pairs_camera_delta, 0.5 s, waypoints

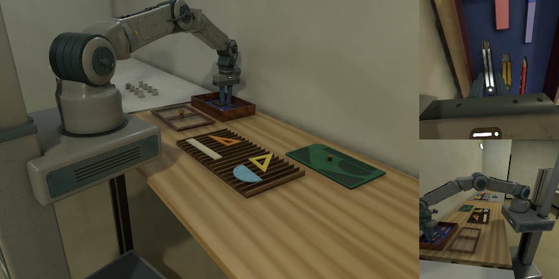R 70 -169 1395, 0 92 40, -85 21 -48, 22. Base. Camera 437, 0 -91 -41

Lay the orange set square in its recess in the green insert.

position x=+1 y=-27 z=-46 rotation rx=+0.1 ry=-0.5 rz=-0.2 | base forward=+0 left=+0 turn_left=+0.0
